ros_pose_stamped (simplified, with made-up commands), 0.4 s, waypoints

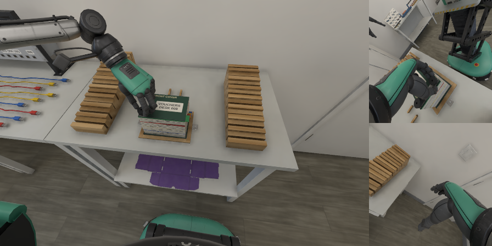R 404 -404 257, 1 1 -100, 100 0 1, 96, tips 15 -12 123, 21 106 124, 4 106 125, -13 107 122, -28 104 102. L 430 190 124, -1 1 -100, 43 90 1, 28, tips 16 -25 125, 23 -68 125, 6 -68 126, -10 -41 65, -22 -39 59. Base. Head 8 45. Camera 144 11 463, 59 10 -80, 14 -99 -2
right_pose: {position: {x: 0.4040, y: -0.4039, z: 0.2574}, orientation: {x: -0.705, y: -0.709, z: -0.008, w: 0.001}}
right_gripper: {position: 0.0960}
right_thumb: {thumb_x: 0.0150, thumb_y: -0.0121, thumb_z: 0.1231}
right_index: {index_x: 0.0211, index_y: 0.1057, index_z: 0.1242}
right_middle: {middle_x: 0.0040, middle_y: 0.1063, middle_z: 0.1253}
right_ring: {ring_x: -0.0125, ring_y: 0.1067, ring_z: 0.1216}
right_little: {little_x: -0.0281, little_y: 0.1044, little_z: 0.1022}
left_pose: {position: {x: 0.4298, y: 0.1901, z: 0.1236}, orientation: {x: -0.221, y: -0.975, z: -0.005, w: 0.005}}
left_gripper: {position: 0.0284}
left_thumb: {thumb_x: 0.0156, thumb_y: -0.0249, thumb_z: 0.1246}
left_index: {index_x: 0.0235, index_y: -0.0683, index_z: 0.1253}
left_middle: {middle_x: 0.0061, middle_y: -0.0685, middle_z: 0.1255}
left_ring: {ring_x: -0.0102, ring_y: -0.0410, ring_z: 0.0650}
left_little: {little_x: -0.0217, little_y: -0.0392, little_z: 0.0590}
base: {forward: 0.0000, left: 0.0000, turn_left: 0.000}
head: {pan: 0.139, tilt: 0.785}

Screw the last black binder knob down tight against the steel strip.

right_pose: {position: {x: 0.4039, y: -0.4040, z: 0.2576}, orientation: {x: -0.705, y: -0.709, z: -0.008, w: 0.001}}
right_thumb: {thumb_x: 0.0149, thumb_y: -0.0120, thumb_z: 0.1231}
left_pose: {position: {x: 0.4273, y: 0.1900, z: 0.1231}, orientation: {x: 0.196, y: -0.981, z: -0.006, w: 0.002}}
left_gripper: {position: 0.0286}
left_thumb: {thumb_x: 0.0156, thumb_y: -0.0251, thumb_z: 0.1246}
left_index: {index_x: 0.0238, index_y: -0.0688, index_z: 0.1253}
left_middle: {middle_x: 0.0061, middle_y: -0.0687, middle_z: 0.1256}
left_ring: {ring_x: -0.0102, ring_y: -0.0400, ring_z: 0.0657}
left_little: {little_x: -0.0214, little_y: -0.0392, little_z: 0.0590}
base: {forward: -0.0001, left: 0.0000, turn_left: 0.000}
head: {pan: 0.140, tilt: 0.784}
